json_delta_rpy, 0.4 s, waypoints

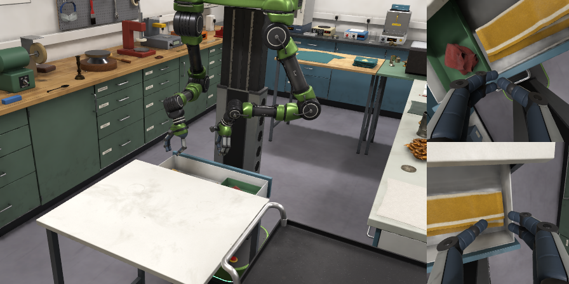R 286 -174 165, 14 -22 -97, -2 -98 22, 35, tips 0 -27 145, 12 26 147, -12 25 147. L 175 34 162, 30 5 -95, -54 -82 -21, 0, tips 0 8 142, 12 -8 144, -12 -8 144. Base. Camera 1844 827 1045, -82 -41 -41, -46 88 4

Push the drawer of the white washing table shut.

{"right": {"position": {"x": 0.1, "y": 0.3, "z": 0.0}, "thumb": {"thumb_x": 0.0, "thumb_y": -0.3, "thumb_z": 0.7}, "index": {"index_x": 0.0, "index_y": 0.4, "index_z": 0.1}, "middle": {"middle_x": 0.0, "middle_y": 0.4, "middle_z": 0.1}}, "left": {"position": {"x": -40.3, "y": -5.2, "z": -77.0}, "rotation": {"roll": 1.4, "pitch": -6.1, "yaw": -9.5}, "grip": 0.08, "thumb": {"thumb_x": 0.0, "thumb_y": 6.5, "thumb_z": 3.4}, "index": {"index_x": 0.0, "index_y": -4.5, "index_z": 2.6}, "middle": {"middle_x": 0.0, "middle_y": -5.5, "middle_z": 2.6}}}
